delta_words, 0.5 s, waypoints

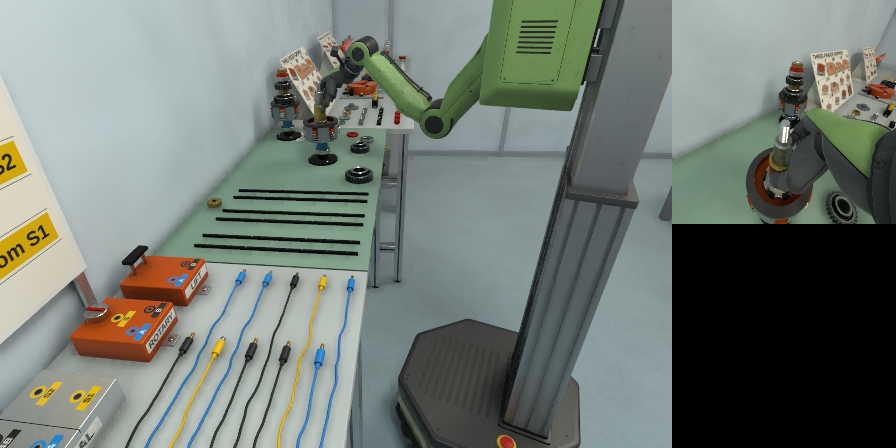R -63 322 1274, -44 88 -17, -35 0 94, 20, tips 15 23 124, 15 71 125, 7 45 63, -10 43 56. Base. Camera 1303, -2 51 86, 100 4 0

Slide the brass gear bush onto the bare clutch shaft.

R down 1 open 11t500493500i501508500m500500506r500499505
